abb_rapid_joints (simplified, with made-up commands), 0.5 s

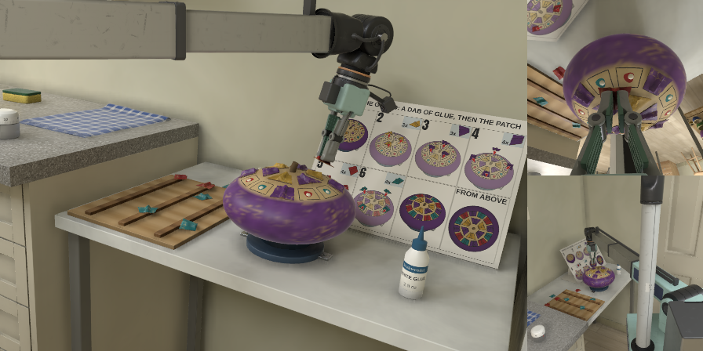R joints -29 92 243 242 2 -105 9, 830 436 982, -22 -7 -97, 34 -94 -1, 5. Torso joints 673. Base. Camera 683 -514 1215, 3 96 -29, 100 -1 8
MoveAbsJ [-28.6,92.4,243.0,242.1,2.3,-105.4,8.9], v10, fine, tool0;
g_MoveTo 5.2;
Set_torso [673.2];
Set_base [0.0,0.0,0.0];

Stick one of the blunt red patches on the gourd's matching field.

MoveAbsJ [-27.1,90.6,248.7,247.8,2.7,-104.2,10.9], v80, fine, tool0;
g_MoveTo 0.0;
Set_base [-0.1,0.1,0.0];
